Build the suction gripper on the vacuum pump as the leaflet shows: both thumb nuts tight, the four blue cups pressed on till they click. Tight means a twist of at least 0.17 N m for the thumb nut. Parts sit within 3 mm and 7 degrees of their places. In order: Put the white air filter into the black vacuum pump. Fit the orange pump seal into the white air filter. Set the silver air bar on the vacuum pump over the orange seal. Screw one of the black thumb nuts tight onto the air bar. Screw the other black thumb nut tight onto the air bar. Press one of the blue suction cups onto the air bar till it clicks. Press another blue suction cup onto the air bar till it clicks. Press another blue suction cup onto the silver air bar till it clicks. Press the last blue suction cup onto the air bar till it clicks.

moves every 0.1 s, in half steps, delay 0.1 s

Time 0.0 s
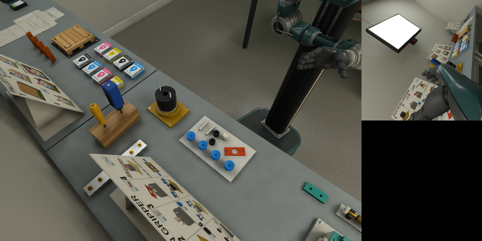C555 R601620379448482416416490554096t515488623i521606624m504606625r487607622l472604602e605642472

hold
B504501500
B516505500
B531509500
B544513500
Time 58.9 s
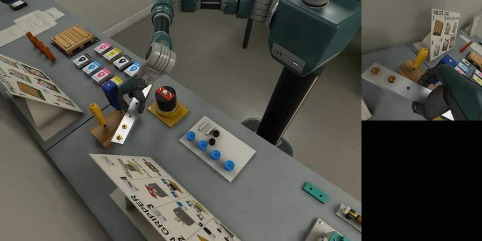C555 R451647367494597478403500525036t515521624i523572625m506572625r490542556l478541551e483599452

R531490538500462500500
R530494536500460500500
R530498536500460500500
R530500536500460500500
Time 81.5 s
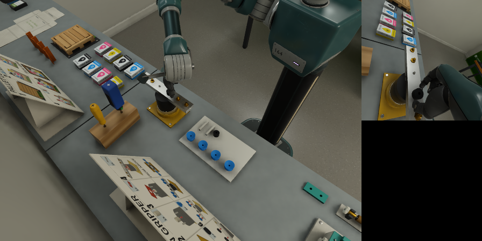C555 R480653391500600500462500593018t515523624i515570625m506543574r490541566l479540559e488577442

R502498498500388500500
R502498498500388502500
R502500500500388502500
R502498500500388500500
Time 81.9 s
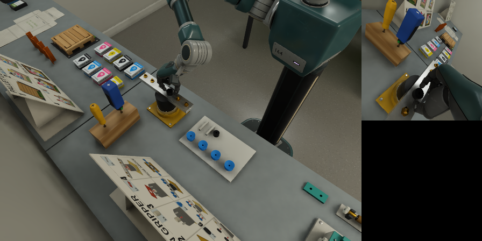C555 R480653391500600500408499539018t515523624i515570625m506543574r490541566l479539560e489575454

R502498500500388500500
R502498498500388500500
R502500498498390500500
R502498498498396500500
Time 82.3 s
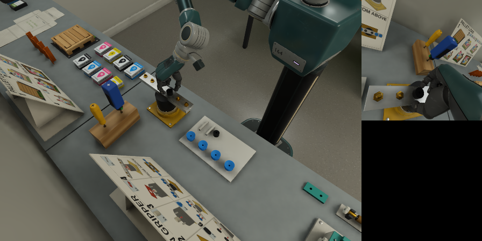C555 R480653391500600502407500463018t515523624i515570625m506543574r490541566l479539560e492581476

R500498498498404500500
R500498498498414500500
R500498498498424498500
R500498500498452498500
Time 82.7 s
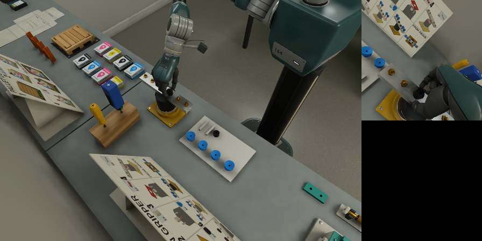C555 R480653391499600501449501414018t515523624i515570625m506543574r490541566l479539560e498588491

R500498500498480500500
hold
hold
R502500496t500502500i500497500
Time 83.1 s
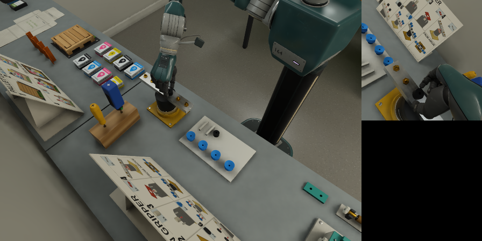C555 R479653391499600501462500407018t515523624i515570625m506543574r490541566l479539560e499589493

R501500496500504500500t500505500i500495500
R501500496500522500500i500495500e496506498
R502500498500546498500t499504500i500494500
R504500499500572500500t499504500i500494500e484516480
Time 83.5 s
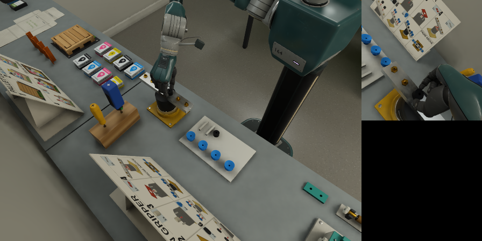C555 R479653390500600501453500411012t515527624i515565626m506543574r490541566l479539560e498589493

R504500499500590500500t500499500i500494500e475516460
R504500501500604502500t502503499i501495498
R504500501502612500500t503509498i502490497m500500497r500500498l500501498
R504500501502618500500t502515496i502486495r500500497l501500497
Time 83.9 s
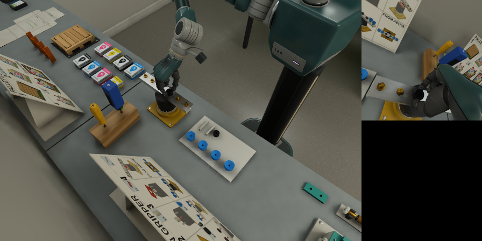C555 R479653390500600500410500456010t514528624i515563626m506544574r490541566l479539560e493591485

R504500499502620500500m500500497l501500497e470466375
R506500499502620502500t502515496i502485495m500500497r500500497l501501497
R506498501504620501500m500500497r500500497l501500498e491464384
R506500501502620498500t503514496m500500497l500500498e501458395
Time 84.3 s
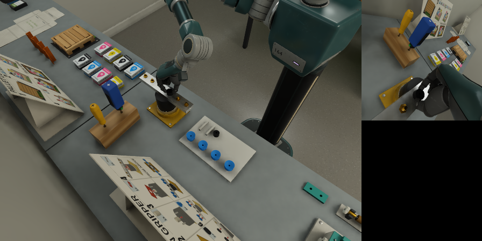C555 R479653390499600499407500536009t514529624i515563626m506544570r490540562l479540556e487585463

R506498499502620498500t503514496m500500497r500500497l500500498e510454407
R506498499502620500500e514462421
R506498499502622500500m500500497r500501497l500501498e510482441
R506498497500622498500
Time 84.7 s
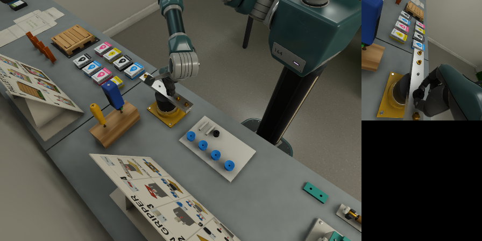C555 R479653391499600500463499593009t515530624i515563626m506544567r491540559l479540553e488578444

R504498497498620498500m500500497l500501498
R504498497498618498500r499501499e492522499
R504496497500620500500
R504496497500620500500m500501499r499501499l500501499
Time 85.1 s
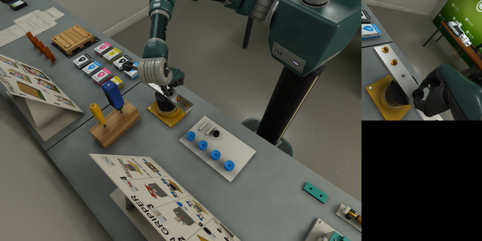C555 R479653391499600500544500590009t516530624i515563626m506544564r490542557l478541551e487580440

R502496496498620500500
R502496496498618500500
R502496498498618500500
R502496498500620500500
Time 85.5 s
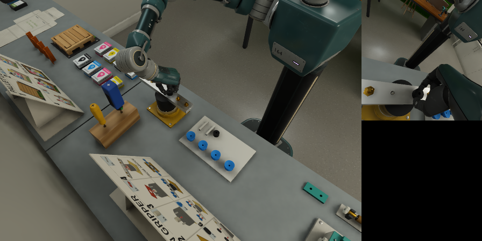C555 R480653390499600501596500528009t516529624i515563626m506545563r490542556l478542551e486583449

R502496498498620500500
R502496498498620500500t499514496r500501500
R502496498498618500500e524514608
R502496498500618500500e531516605
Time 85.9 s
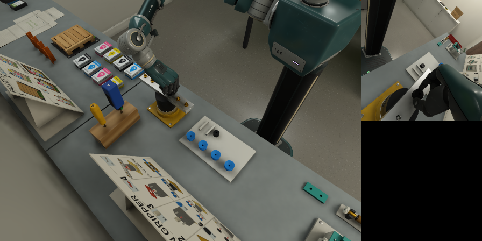C555 R480654390499600501586501448009t516529624i515562625m506545563r490543556l478542551e488584468

R500496498500616500500
R500494498498590500500
R502494498498548500500
hold
